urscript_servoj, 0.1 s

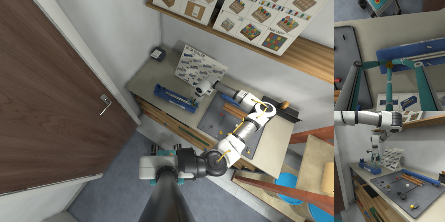R joints 88 57 -103 100 -95 75 -156, 491 -250 86, 1 1 -100, 94 34 1, 18, tips 0 -15 199, 14 7 199, -14 8 199. Torso joints 403. Base. Camera 45 -11 1102, 36 0 -93, -3 -100 0
servoj([1.5327, 0.9975, -1.7913, 1.7419, -1.6538, 1.3020, -2.7310])
rq_move(228)
set_thumb([0.000, -0.015, 0.199])
set_index([0.014, 0.007, 0.199])
set_middle([-0.014, 0.008, 0.199])
set_torso([0.403])
set_base([0.000, 0.000, 0.0000])

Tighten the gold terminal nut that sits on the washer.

servoj([1.5326, 0.9975, -1.7897, 1.7424, -1.6542, 1.3039, -2.5864])
rq_move(250)
set_thumb([0.000, -0.003, 0.195])
set_index([-0.003, -0.002, 0.192])
set_middle([0.003, -0.001, 0.192])
set_base([0.000, 0.000, 0.0003])
